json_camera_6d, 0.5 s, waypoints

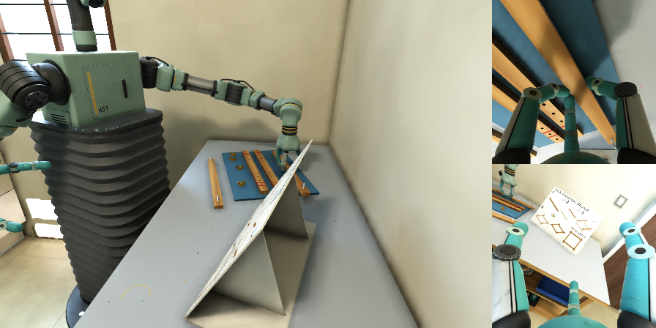R -439 39 529, 99 5 10, 7 44 -89, 142, tips 0 -82 147, 71 41 147, -71 41 147. L 165 18 1117, -1 91 41, 98 -6 17, 21, tips 0 28 146, 7 -12 140, -6 -12 141. Base. Camera 500, 1 -91 -41
{"right": {"position": [-0.439, 0.039, 0.529], "rotation": [0.088, -0.895, -0.437, 0.069, 0.443, -0.894], "gripper": 0.142, "thumb": [0.000, -0.082, 0.147], "index": [0.071, 0.041, 0.147], "middle": [-0.071, 0.041, 0.147]}, "left": {"position": [0.165, 0.018, 1.117], "rotation": [-0.179, -0.401, 0.898, 0.984, -0.063, 0.168], "gripper": 0.021, "thumb": [0.000, 0.028, 0.146], "index": [0.007, -0.012, 0.140], "middle": [-0.006, -0.012, 0.141]}, "base": [0.000, 0.000, 0.000]}

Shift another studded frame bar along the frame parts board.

{"right": {"position": [-0.439, 0.039, 0.529], "rotation": [0.087, -0.896, -0.436, 0.069, 0.442, -0.894], "gripper": 0.142, "thumb": [0.000, -0.082, 0.147], "index": [0.071, 0.041, 0.147], "middle": [-0.071, 0.041, 0.147]}, "left": {"position": [0.164, 0.023, 1.116], "rotation": [-0.179, -0.399, 0.899, 0.984, -0.063, 0.168], "gripper": 0.006, "thumb": [0.000, 0.002, 0.135], "index": [-0.003, 0.003, 0.131], "middle": [0.004, 0.003, 0.131]}, "base": [0.000, 0.000, 0.000]}
